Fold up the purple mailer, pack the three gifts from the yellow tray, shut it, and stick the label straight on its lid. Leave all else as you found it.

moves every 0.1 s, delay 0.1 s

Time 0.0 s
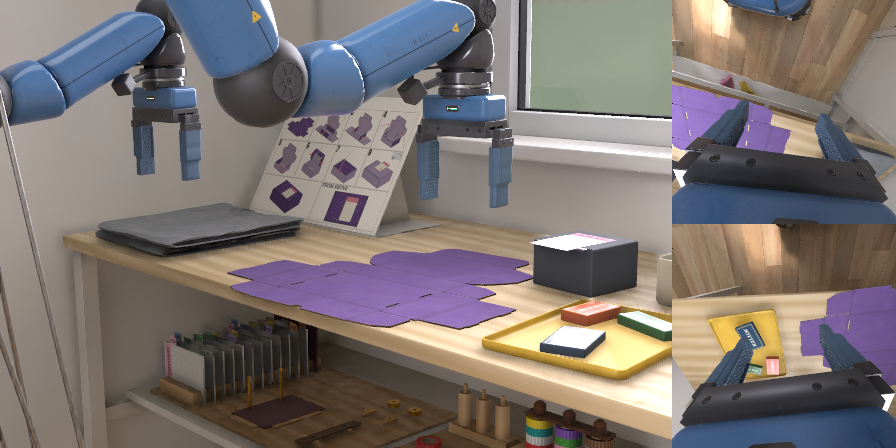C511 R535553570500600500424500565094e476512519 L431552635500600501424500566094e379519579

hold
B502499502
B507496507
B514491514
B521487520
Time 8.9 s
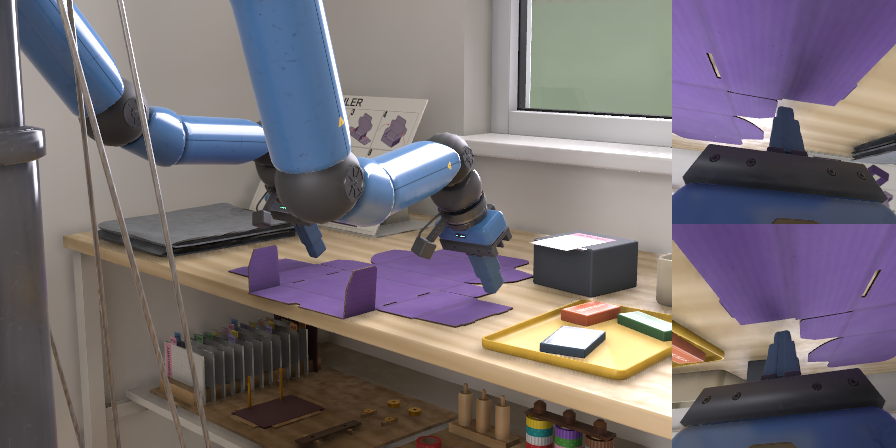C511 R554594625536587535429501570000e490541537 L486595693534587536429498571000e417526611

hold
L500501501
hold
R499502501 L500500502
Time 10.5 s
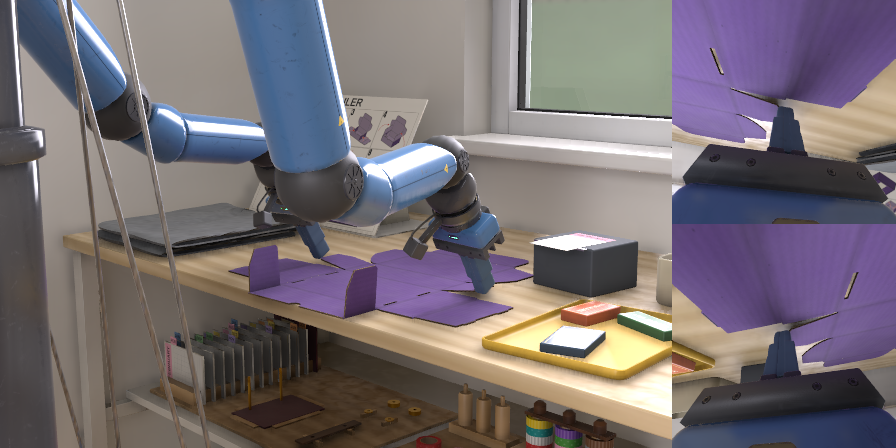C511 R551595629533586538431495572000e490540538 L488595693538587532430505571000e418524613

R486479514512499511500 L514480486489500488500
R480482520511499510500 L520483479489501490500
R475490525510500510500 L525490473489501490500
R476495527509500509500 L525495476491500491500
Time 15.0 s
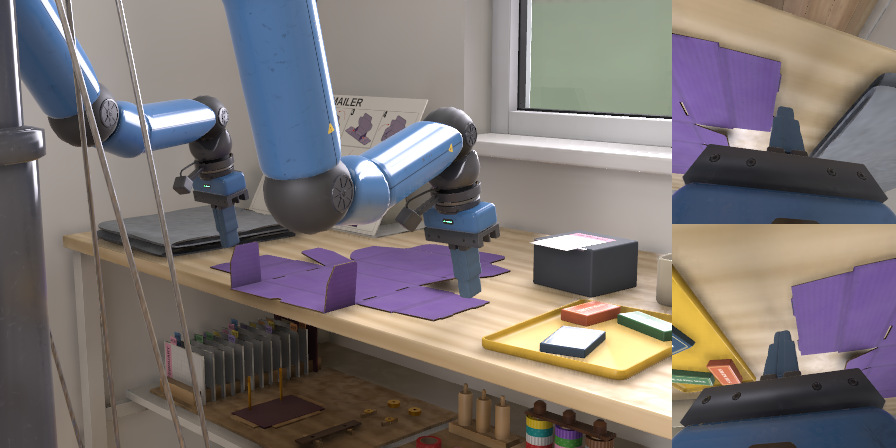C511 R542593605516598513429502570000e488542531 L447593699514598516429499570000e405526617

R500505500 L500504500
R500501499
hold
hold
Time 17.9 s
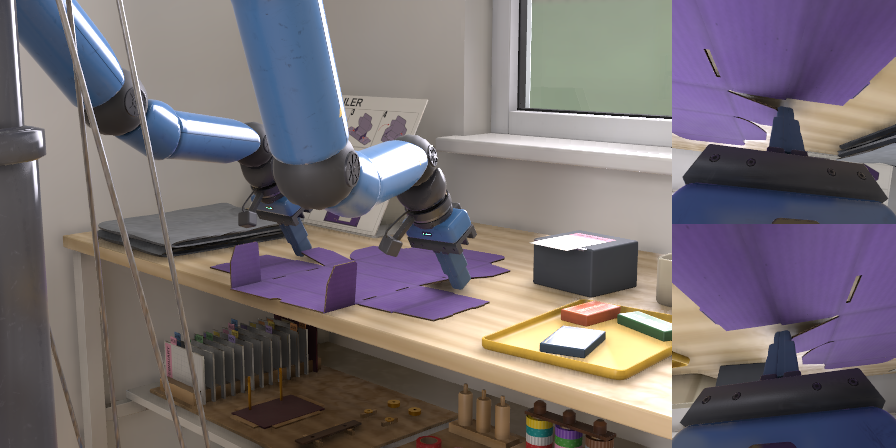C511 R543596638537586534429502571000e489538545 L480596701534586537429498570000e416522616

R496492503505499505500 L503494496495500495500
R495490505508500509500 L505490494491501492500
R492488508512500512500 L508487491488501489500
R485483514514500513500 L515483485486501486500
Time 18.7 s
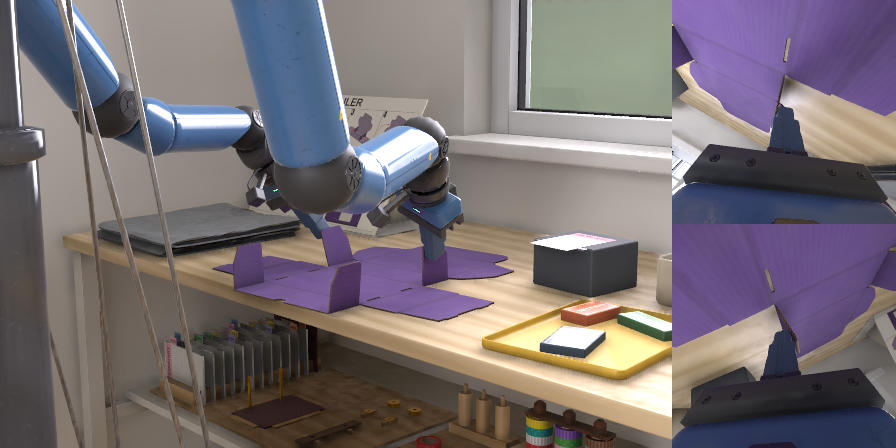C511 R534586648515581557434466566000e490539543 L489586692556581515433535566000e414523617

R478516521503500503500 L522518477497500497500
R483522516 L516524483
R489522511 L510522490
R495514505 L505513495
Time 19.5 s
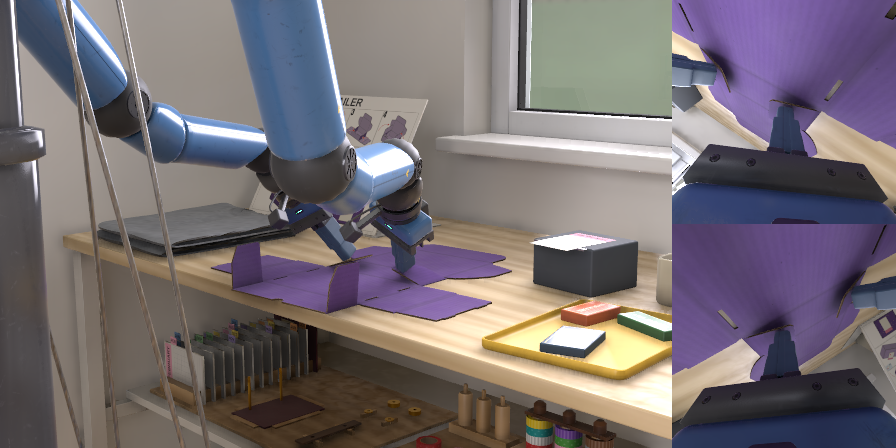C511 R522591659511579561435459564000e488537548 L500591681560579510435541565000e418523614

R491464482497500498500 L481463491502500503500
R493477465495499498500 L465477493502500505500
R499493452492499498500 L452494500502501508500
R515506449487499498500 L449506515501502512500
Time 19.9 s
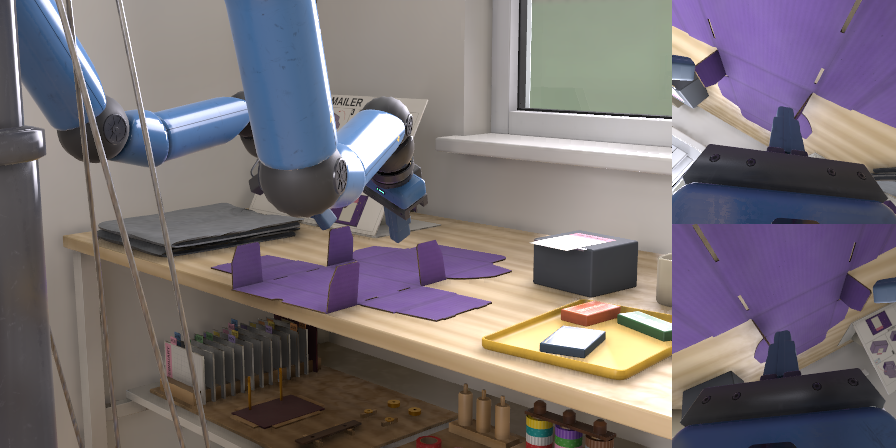C511 R520579647513582555434466566000e486540542 L489579678555583513433534566000e411531606

R531513450483498498500 L450512530501502516500
R537515452482498498500 L451514538502502519500
R538516452481498498500 L452514538502502519500
R536516450481498498500 L451514535502502518500
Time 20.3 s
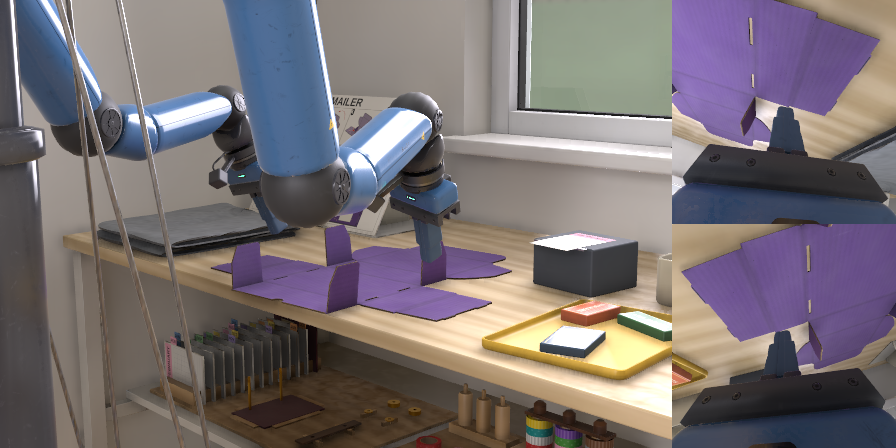C511 R530583628514592538431482570000e486541535 L470584688537592514429518568000e408529611

R530517451483498498500 L452516530503502517500
R515520461489499499500 L462520515502501511500
R501523474494499499500 L475522501501500506500
R497516486497500499500 L486516496
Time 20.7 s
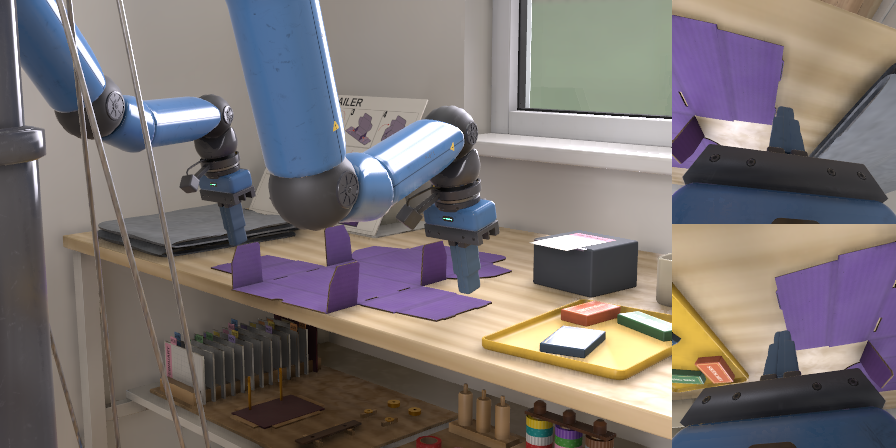C511 R542593608516598516429500571000e489542533 L449593700515598515429500570000e407524619

R499506495 L495506498
R500501499 L499501500
hold
R500500500
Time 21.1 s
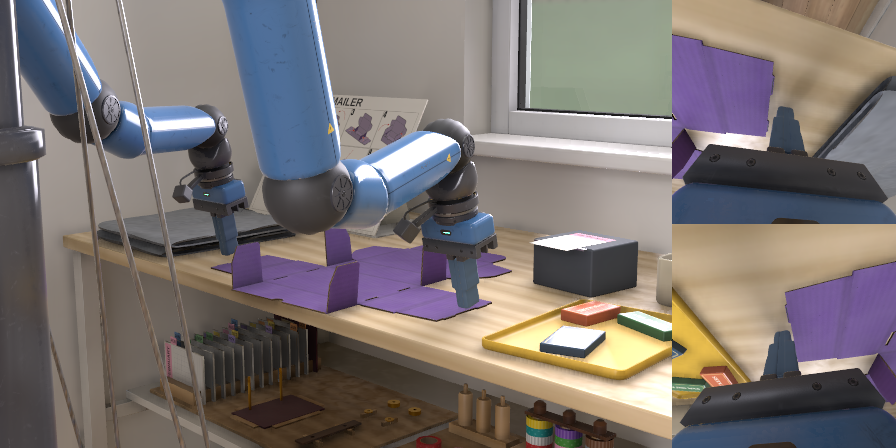C511 R541596605516598514429502571000e487542531 L447596699514598516429498570000e405525618

hold
R500501500 L500500499
R500507499 L501507497
R500512499500499500500 L503512495
R497509503 L506509493
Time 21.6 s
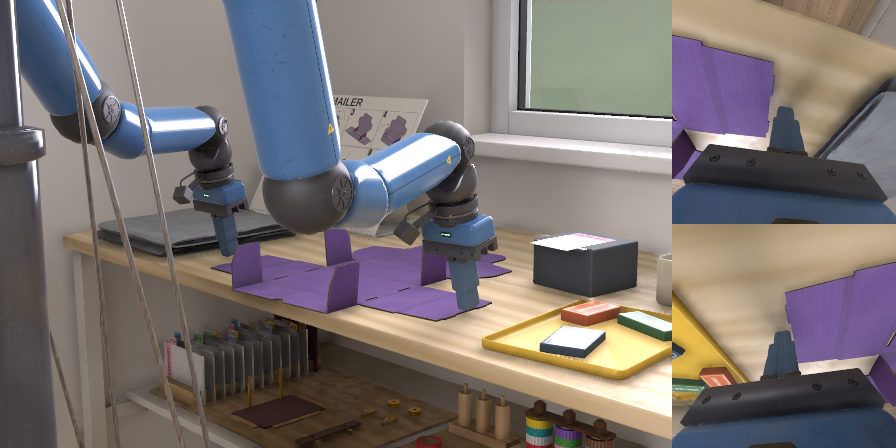C511 R542597605516598514429502571000e487542531 L447597699514598516429498570000e406525618

R493502506 L507503492
R494500505 L505500494
R498498503500500501500 L503498497
R498495503502500503500 L503495498497500498500
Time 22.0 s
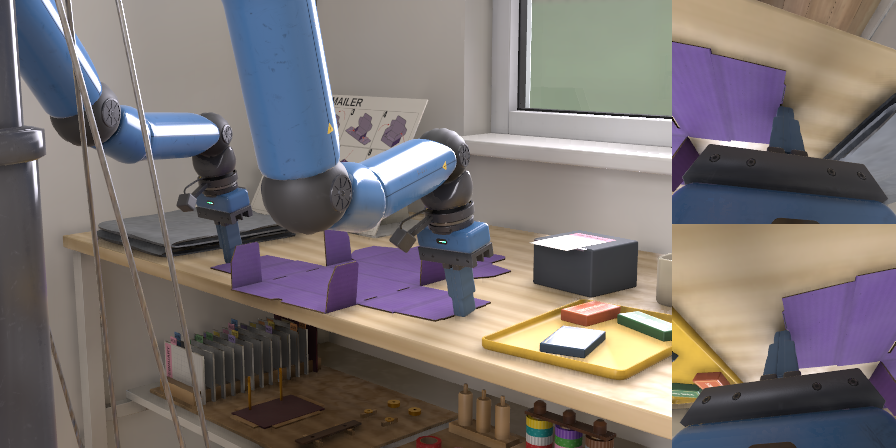C511 R540599606517598513429503570000e487542531 L448599697513598517429497570000e406526616

R498491503505500505500 L503491497495500495500
R496487503509500509500 L504487495491501491500
R493483506512500512500 L507484493488501488500
R487479512513500513500 L513480487487500487500
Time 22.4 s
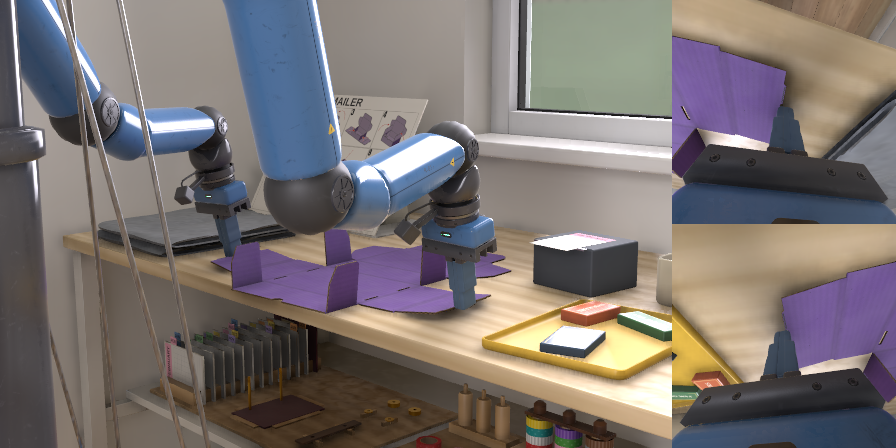C511 R540595607510598520429493570000e488543530 L449595696519598510429507570000e405526618

R481478519512500512500 L520479480487500488500
R474485526511500511500 L527486473488500489500
R472492529509500509500 L529493472491500491500
R475484526 L526484476496501496500
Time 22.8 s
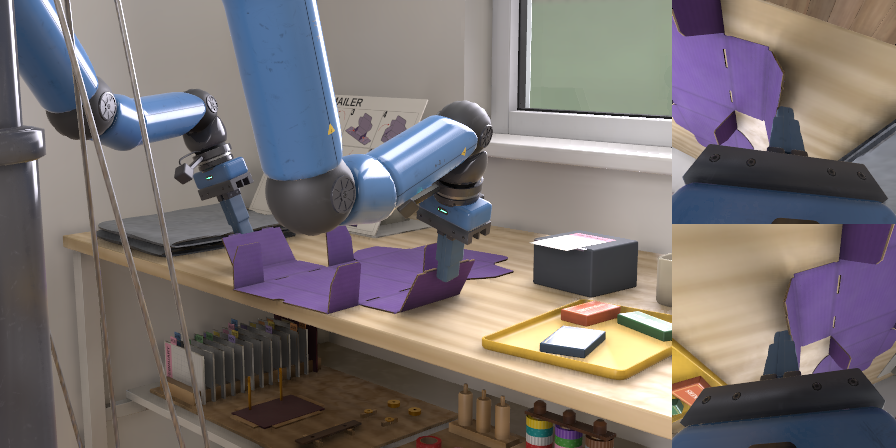C511 R534587612496594534432472567000e488542530 L454587691534594496432528567000e404525620

R478475522500500500500 L522475478500501500500
R477475522 L523475476
R475481524 L525481473
R473489527 L527490472
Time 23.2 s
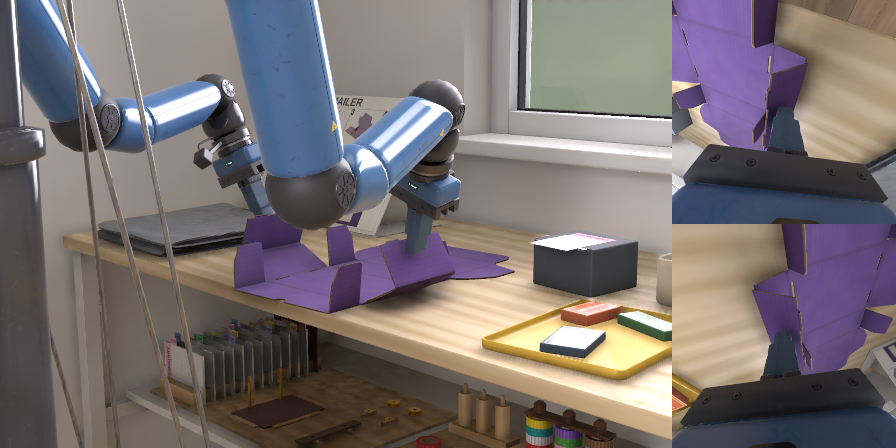C511 R524579623491592538433466566000e488542535 L465579681538592492433534566000e407528613

R472498528 L528499472
R474506527 L527507474
R478509522 L523509478
R487493512 L513493487
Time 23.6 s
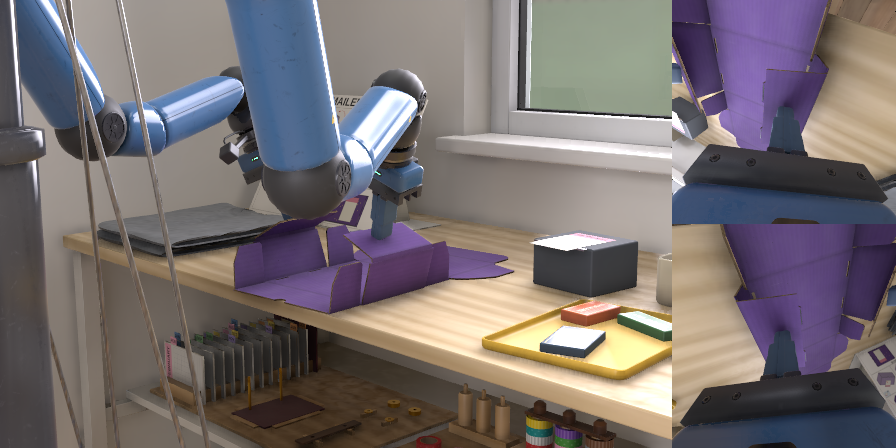C511 R510576636491592538433466566000e486540541 L479576667538592491433534566000e410531607

R497474503 L503474497
R501465499 L499465502500500500500
R501467498 L498467502
R501480499 L499480501
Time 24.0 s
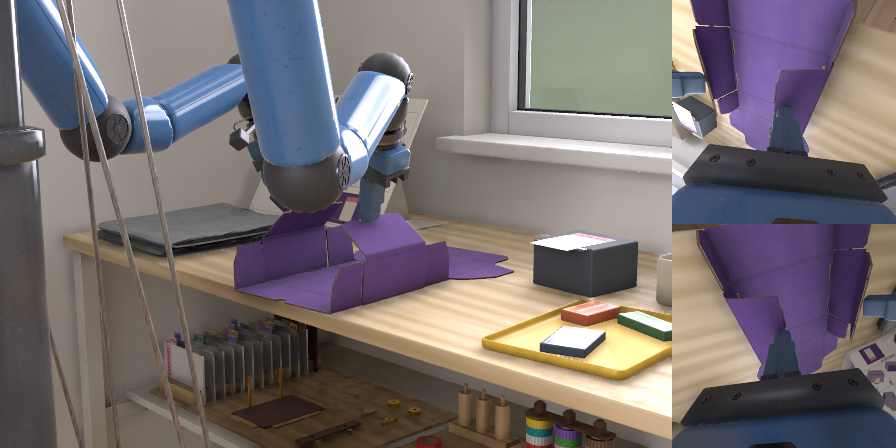C511 R507568639491592539433466566000e487539545 L482568664538592492433534566000e412530607

R501492500 L500492500
hold
hold
hold
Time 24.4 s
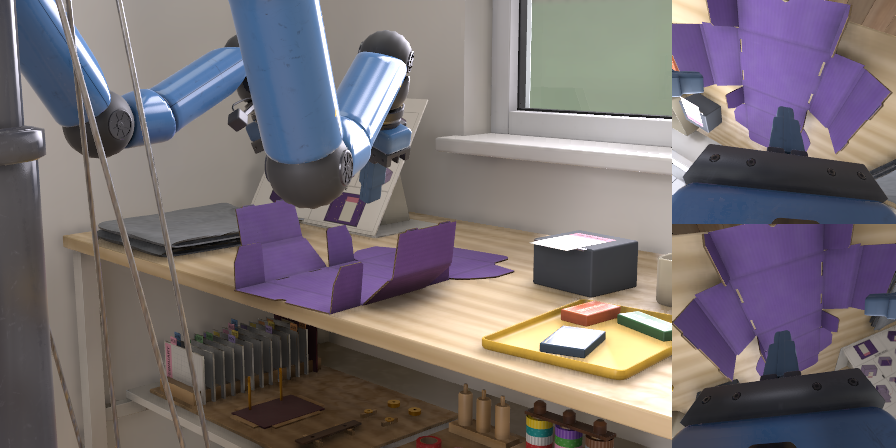C511 R508562639491592539433466566000e487538546 L482562664538592491433534566000e412529608

hold
R493507487498500497500 L510509495509499503540
R485514473495500494500 L522519490517498506540
R480520462494500492500 L527527485521497508540
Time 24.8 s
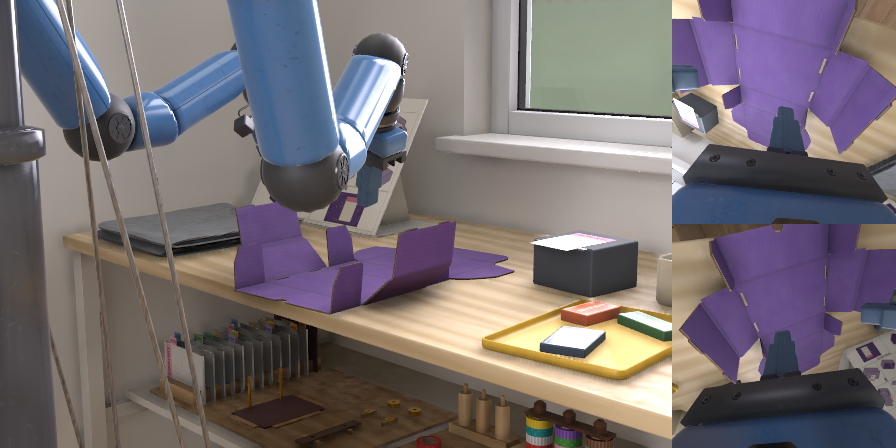C511 R506564637493592537433468566000e486539545 L483564664537593496432529568000e413530606

R477523456493499491500 L527530486522497508540
R476524454492499490500 L518532490516498505540
R476525455492500490500 L508530495508499502540
R478531461493500492500 L502530499503500501540
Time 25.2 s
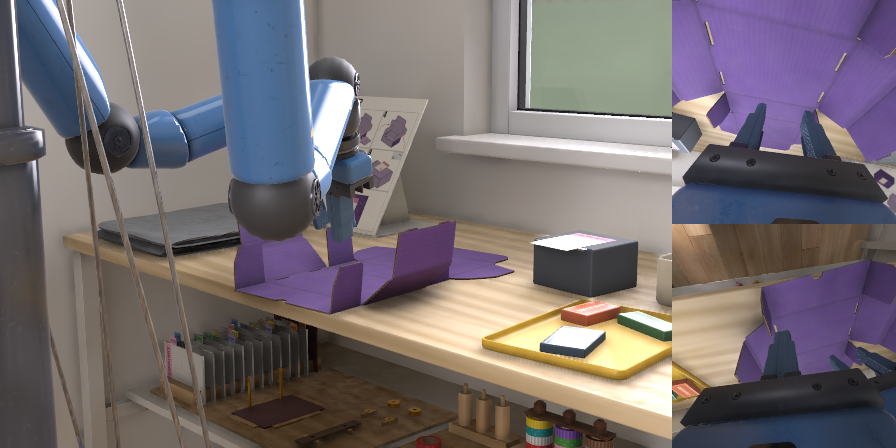C511 R495575616507596526428487569000e478544529 L495579658526593526428501569056e417533595

R482536469494500494500 L500528501501500500530
R490537482496500496500 L500527500
R497533494 L500526499
R500520499 L500522499
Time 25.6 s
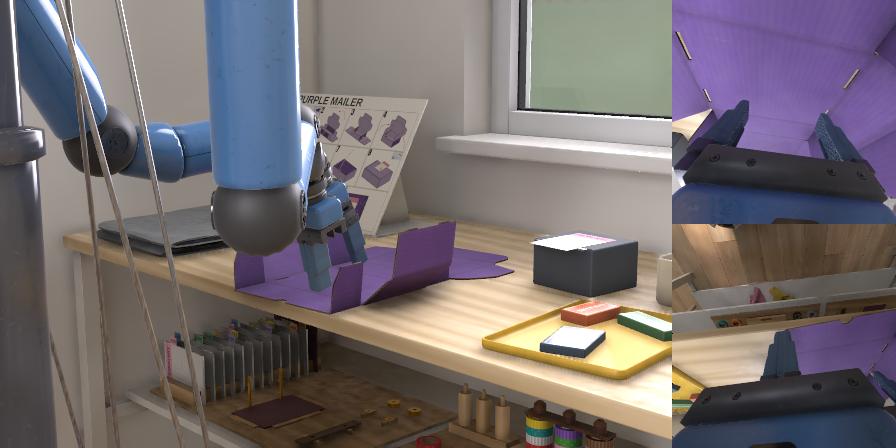C511 R489590605516597519428498569000e475545515 L495591658526593527428500569093e416534593

R500508500 L499518500
L499514499
L498511498
L498511498
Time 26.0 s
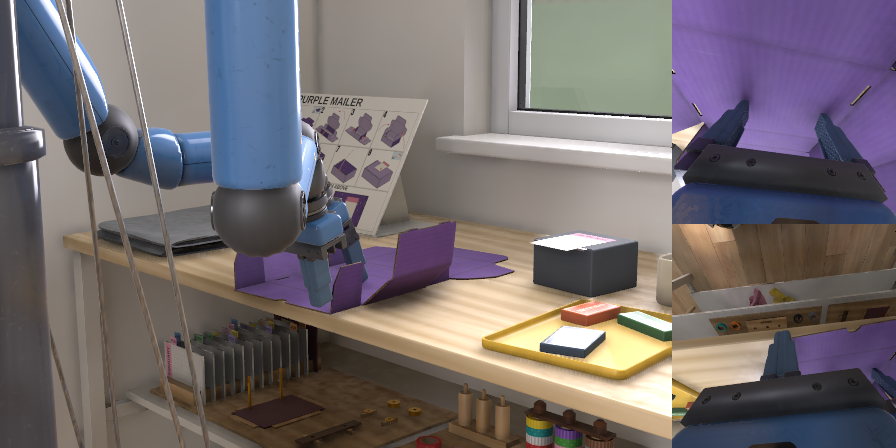C511 R489594605515597519428498569000e475545514 L495597658526593527428500569093e416534594

L498512498
L498513498
hold
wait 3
R503501503
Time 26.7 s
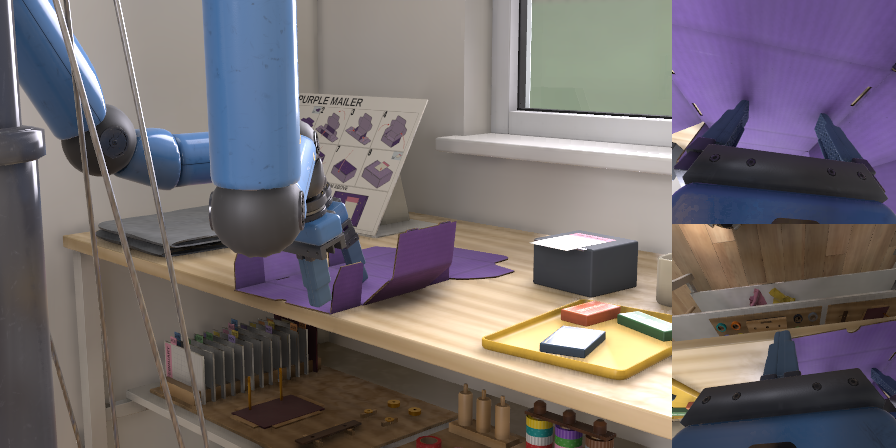C511 R489594604515597519428498569000e475545514 L495597658527592528428500569093e416534593

hold
hold
hold
R505494506
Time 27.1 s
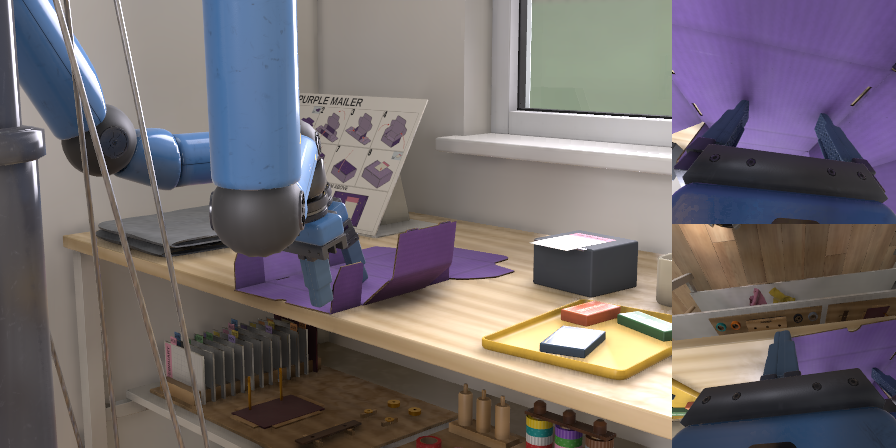C511 R489594605515597519428498569000e475545514 L495597658527592528428500569093e416534593

R509487511500500501500
R512484514
R514484515499500501500
R516485517498500502500
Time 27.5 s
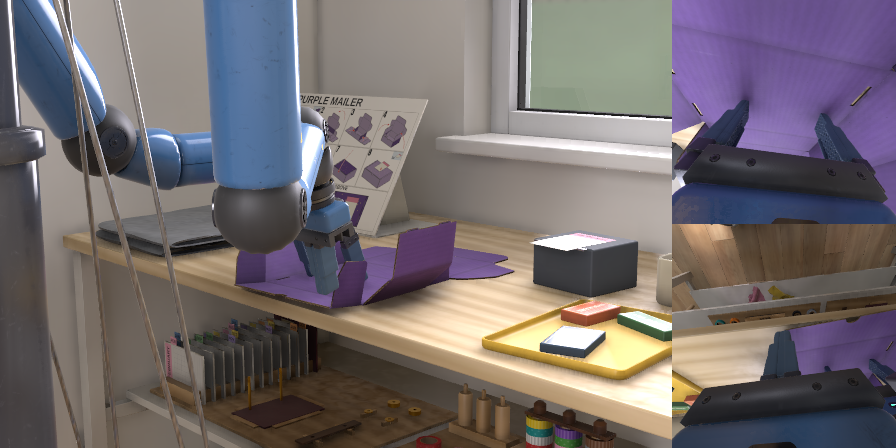C511 R492589608514597519428497569000e476545518 L495597658527592528428500569093e416534593

R517488518496500504500
R518493520494500505500
R518497521494500506500
R519501520494499506500
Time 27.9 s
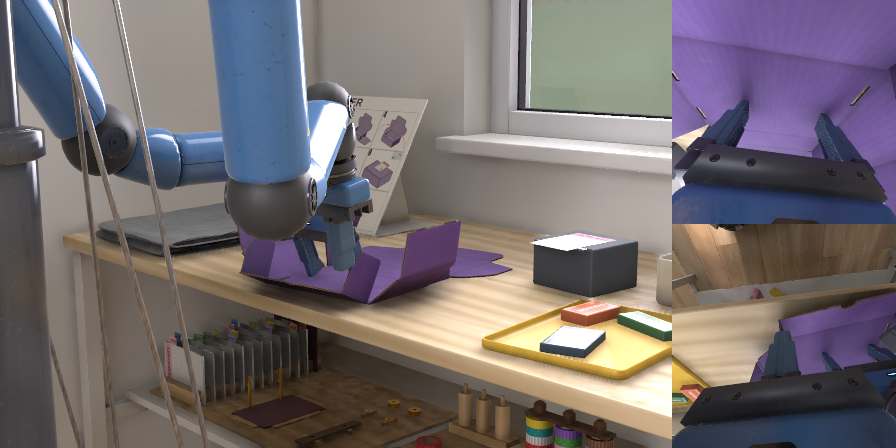C511 R498583614509599513428497569000e479543531 L495597658527592528428500569093e416534593

R519506519495499505500
R518511517496500504500
R516514515496500503500
R510514508
